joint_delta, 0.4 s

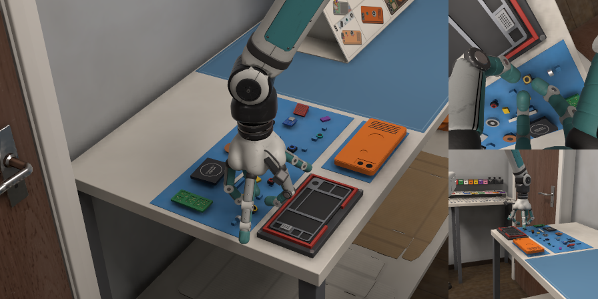R joints -34 53 96 0 31 22, 513 303 35, -1 -1 -100, 98 20 -1, 22, tips 0 -19 133, 112 -36 129, 12 16 144, -11 15 133, -112 -37 130. Torso joints 818. Base. Camera -211 1068 874, 60 -57 -57, -72 -69 -6

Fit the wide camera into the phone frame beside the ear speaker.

R500511498497485503502t500500500i500500501m501502501r500500500l501500500
